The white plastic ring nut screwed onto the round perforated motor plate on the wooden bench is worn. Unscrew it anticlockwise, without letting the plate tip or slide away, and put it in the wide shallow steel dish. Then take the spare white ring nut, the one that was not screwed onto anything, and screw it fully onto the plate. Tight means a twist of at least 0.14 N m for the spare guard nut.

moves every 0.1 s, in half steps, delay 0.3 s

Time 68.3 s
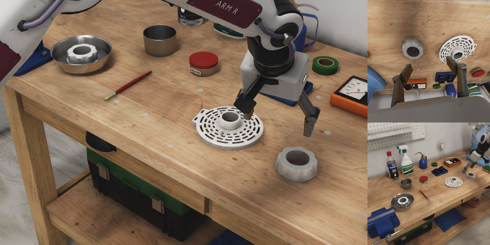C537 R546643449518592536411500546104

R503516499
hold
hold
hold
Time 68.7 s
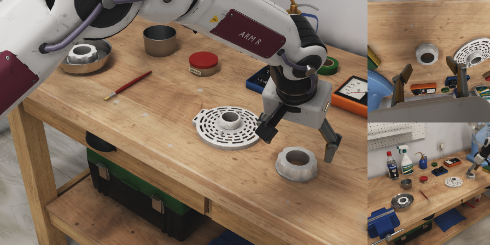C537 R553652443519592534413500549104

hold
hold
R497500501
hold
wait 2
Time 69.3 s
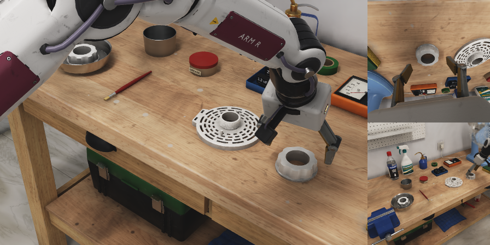C537 R553652443520592534413501549104

R500506500
R501514498502502501488
R502524496
R500526496
R501524498
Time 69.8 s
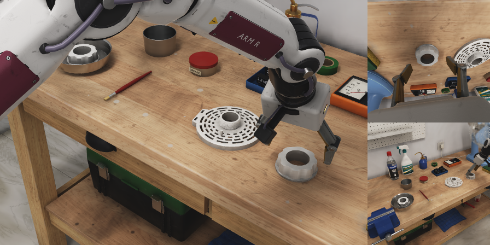C537 R553652444520592534413501549104

R501520498
R500514500
R500510500
hold
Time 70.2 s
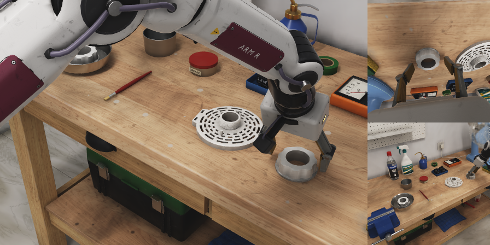C537 R553657443520592535413500550092

hold
hold
R500500500500500500460
R500500500500500500460
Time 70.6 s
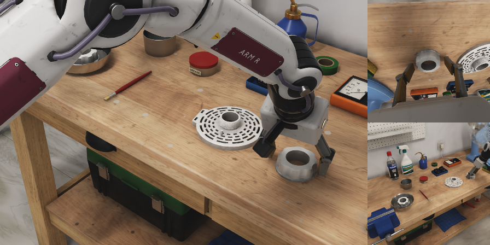C537 R553659443520592535413500550092

R500500500500500500460
R500500500500500500460
R500500500500500500460
R500500500500500500490
R500500500500500500490
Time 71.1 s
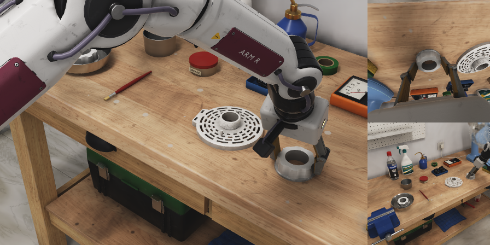C537 R553659443520592535413500550073

R500500500500500500490
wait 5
R500484500500494500500
R499464502500488500500
R489436512500478500500
R473424529500468500500
R447436556500456500500
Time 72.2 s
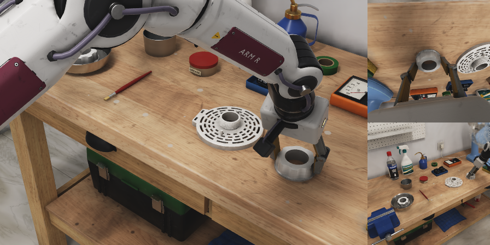C537 R553656443519592536412500547073

R428464579500446500500
R411488597500442500500
R409498601500442500500
R412504596500444500500
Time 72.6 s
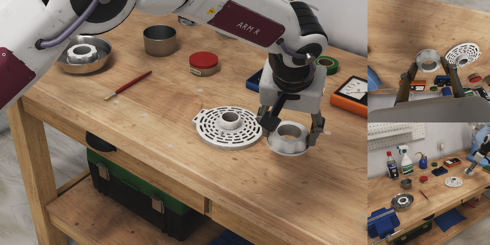C537 R547646449512592538404500529073

R420508584502448501500
R441516563502460501500
R461520543502472501500
R482518520
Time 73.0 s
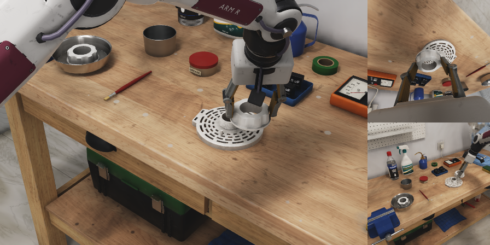C537 R530646468497592539401501490073

hold
hold
R500500500500500500500
hold
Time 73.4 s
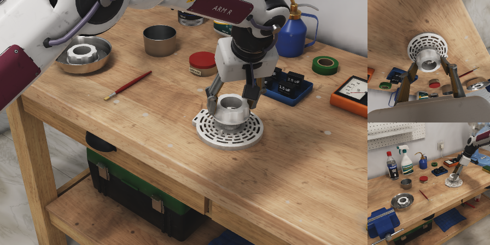C537 R524648474491592539403500477073

hold
R501504498
R501508498
R501512498
R500514500
R500514500
R500514500
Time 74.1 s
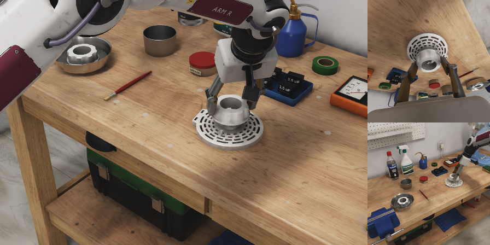C537 R525649474491592539403500477073

R500512500
hold
R500504500
hold
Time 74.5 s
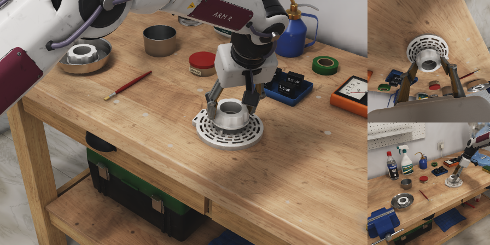C537 R525652474491592539403500477073

hold
R499512497
R497520496500506500500
R495522497498534499500
R495522497498564499500
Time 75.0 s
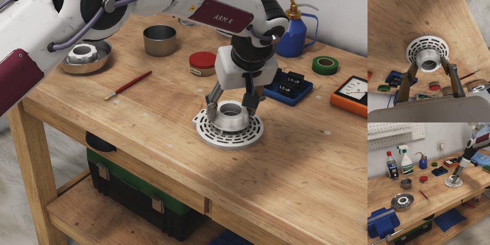C537 R525652474491592539403500477073

R493522496498578499500
R493522496497576501500
R495522497497568501500
R495522497496564503500
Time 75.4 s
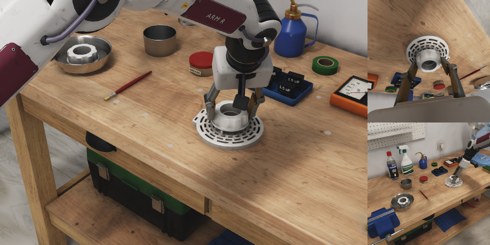C537 R524652473501591541400500501073

R495522497496558503500
R494522499496554503500
R494522499496552503500
R494522499496550503500
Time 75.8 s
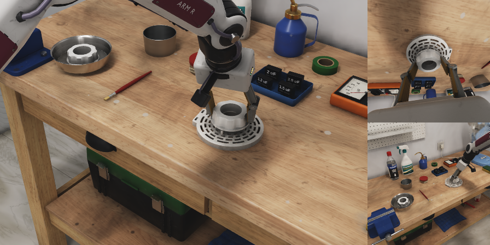C537 R524652474516591538408500538073

R494522499496550503500
R494522499498550504500
R494522499498554504500
R494522499498556504500
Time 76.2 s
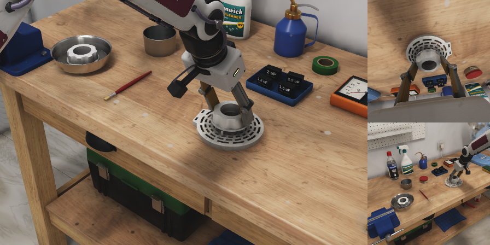C537 R524652474528591531425500566073

R496522500498560504500
R496522500498566504500
R496522500498574504500
R496522500500584504500
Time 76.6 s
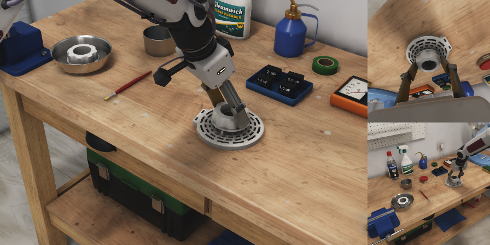C537 R523652474537591519454500589073

R497518501500578504500
R497506501501554503500
R499500502501524503512
hold
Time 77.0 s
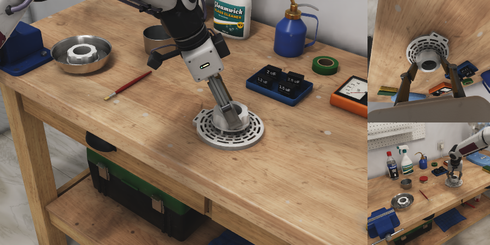C537 R523652475541591501499500600073

hold
hold
hold
hold
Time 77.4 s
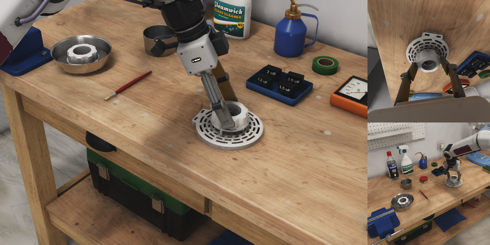C537 R523652475540592494515500599073

R500498500500486500500
R501498498500456500500
R502498496500428500500
R500500496500418500500
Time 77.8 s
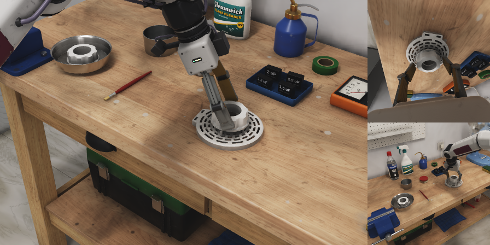C537 R523653475539592494515500599085

R499500497500422500500
R501500498500430500500
R501498498500436500500
R504498497500442500500
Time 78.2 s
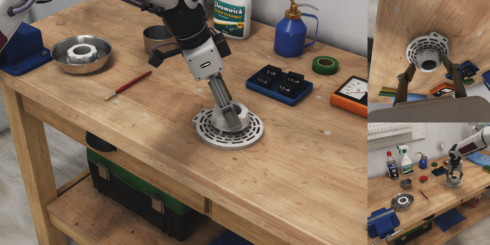C537 R523652474539592508480500598085

R501500498500446500500
R501500498499448502500
R500500500499448502500
R503500499500448500500
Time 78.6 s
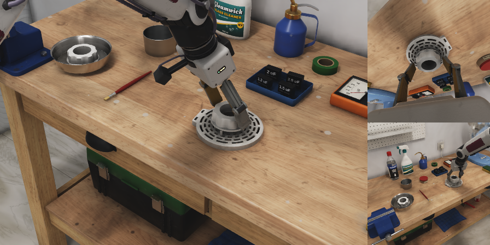C537 R523652474533592523443500582085

R503500499500446500500
R503500499500444500500
R503500499500440500500
R501500498500436500500
